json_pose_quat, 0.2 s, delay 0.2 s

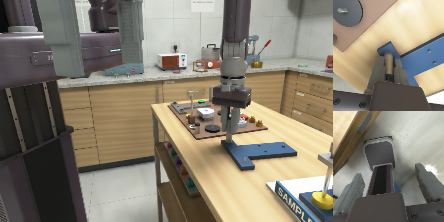R 315 -152 1165, 0 0 -100, 0 -100 0, 94. L 389 265 922, 0 0 -100, 98 -18 1, 17. Base. Camera 489 -351 1187, -42 85 -33, 90 44 -3
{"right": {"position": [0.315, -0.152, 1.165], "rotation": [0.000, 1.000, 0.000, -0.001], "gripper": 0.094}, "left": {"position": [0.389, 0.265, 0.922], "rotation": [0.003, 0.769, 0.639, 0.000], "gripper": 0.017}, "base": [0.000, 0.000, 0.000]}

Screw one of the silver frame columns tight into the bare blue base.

{"right": {"rotation": [0.000, 1.000, 0.000, 0.000]}, "left": {"position": [0.392, 0.266, 0.922], "rotation": [0.001, 0.962, 0.274, 0.003], "gripper": 0.000}}
